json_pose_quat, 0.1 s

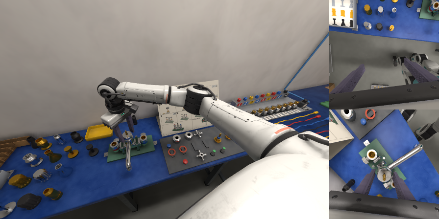R 528 -48 131, 0 0 -100, -49 87 -1, 57. L 320 360 312, 0 0 -100, 0 -100 0, 128. Base. Head -30 40. Camera 144 -42 577, 66 -38 -64, -50 -87 0
{"right": {"position": [0.528, -0.048, 0.131], "rotation": [0.000, -0.256, 0.967, -0.003], "gripper": 0.057}, "left": {"position": [0.320, 0.360, 0.312], "rotation": [0.000, 1.000, 0.001, 0.000], "gripper": 0.128}, "base": [0.000, 0.000, 0.000], "head": [-0.521, 0.699]}

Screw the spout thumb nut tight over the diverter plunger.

{"right": {"rotation": [0.000, -0.255, 0.967, -0.002], "gripper": 0.017}, "left": {"position": [0.319, 0.360, 0.312]}, "head": [-0.519, 0.699]}
